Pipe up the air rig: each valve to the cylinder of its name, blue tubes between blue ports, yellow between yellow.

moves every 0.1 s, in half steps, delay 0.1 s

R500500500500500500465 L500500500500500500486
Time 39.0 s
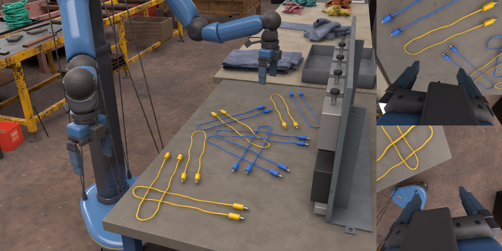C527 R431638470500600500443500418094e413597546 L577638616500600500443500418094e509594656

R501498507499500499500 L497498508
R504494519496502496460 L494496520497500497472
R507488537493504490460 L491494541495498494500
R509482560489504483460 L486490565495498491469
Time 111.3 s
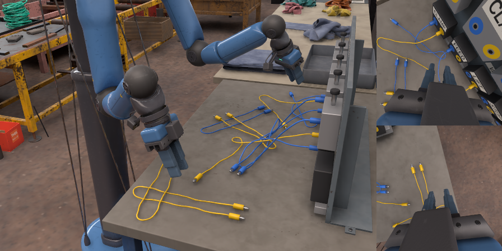C527 R490628441533593482454499411024e440611514 L594623571545587522548498412024e508603601

L523544592501458502500
L523544594502458499500
L523544594502458499500
L523542592500458500500
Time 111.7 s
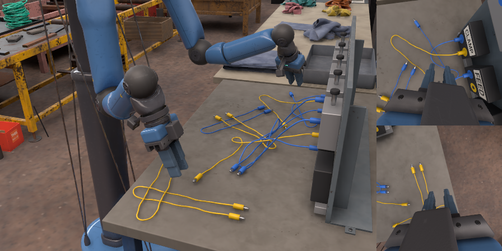C527 R490628441533593482454499411024e440611514 L599634593535587536574499432024e510604606

L523542592500458500500
L521544593500458500500
L520542591500458500500
L520542591501458502500
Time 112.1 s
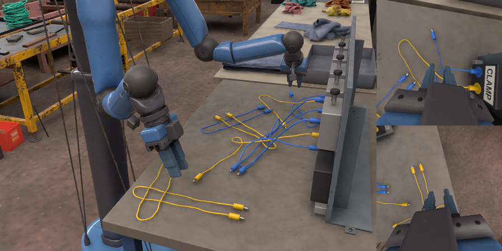C527 R490628441533593482454499411024e440611514 L604644614521587545592499460024e515602611

L519544589501458502500
L521542582502462499500
L518536570500466500500
L512526551500476500500
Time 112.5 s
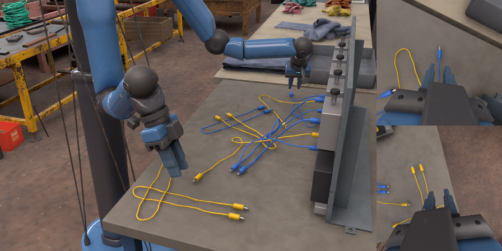C527 R490628441533593482454499411024e440611514 L609653633505587550599500490024e526597615

L508514531500486500500
L503506514500494500500
hold
hold
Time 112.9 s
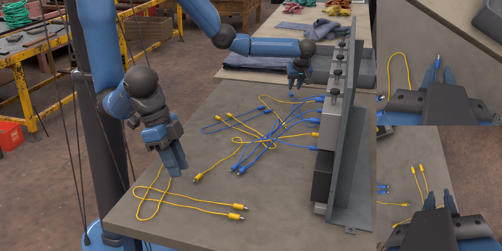C527 R490628441533593482454499411024e440611515 L610656639500587550600500500024e532593618

hold
hold
L499506503
L498516505
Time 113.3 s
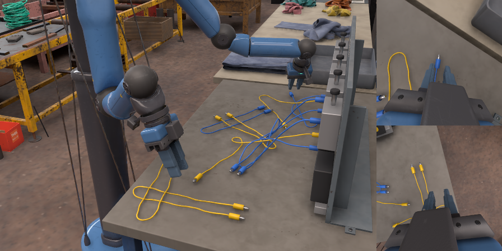C527 R490628441533593482454499411024e440611514 L610657639500587550600500500024e532593618

L497526508
L497532508497500499500
L497532508
L497528508
